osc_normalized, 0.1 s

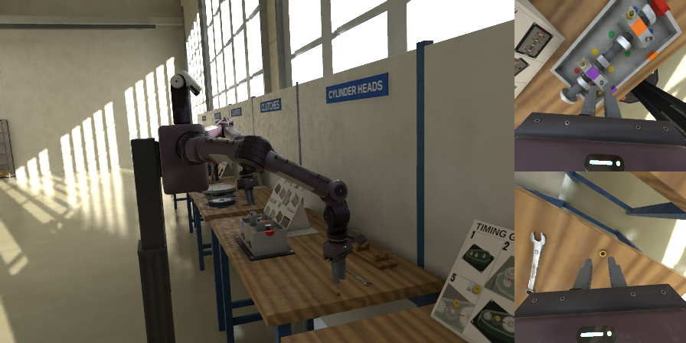R 472 -529 60, 0 0 -100, -85 -53 0, 26. L 351 102 199, 8 -9 -99, -76 -65 0, 12. Base. Camera -65 -1566 579, 26 96 -13, 96 -27 -6

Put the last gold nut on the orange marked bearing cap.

[-0.005, -0.001, -0.027, 0.000, 0.000, 0.000, 0.53, 0.000, 0.000, 0.000, 0.000, 0.000, 0.000, 1.00, 0.000, 0.000, 0.000]
